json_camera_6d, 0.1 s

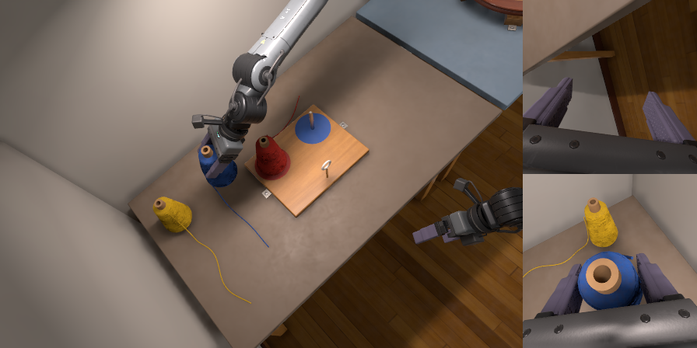R -138 -33 986, -52 56 65, -35 -83 44, 68. L 433 158 953, -43 43 80, 89 5 45, 94. Base. Camera 1056, -19 -40 -90
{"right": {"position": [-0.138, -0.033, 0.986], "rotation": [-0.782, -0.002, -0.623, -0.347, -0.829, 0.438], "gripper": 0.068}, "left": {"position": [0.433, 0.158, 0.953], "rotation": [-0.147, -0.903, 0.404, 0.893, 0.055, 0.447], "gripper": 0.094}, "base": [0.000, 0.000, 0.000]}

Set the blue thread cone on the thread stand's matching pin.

{"right": {"position": [-0.108, -0.026, 0.945], "rotation": [-0.750, 0.062, -0.658, -0.449, -0.779, 0.438], "gripper": 0.058}, "left": {"position": [0.433, 0.158, 0.954], "rotation": [-0.148, -0.902, 0.405, 0.893, 0.055, 0.447], "gripper": 0.094}, "base": [0.000, 0.000, 0.000]}
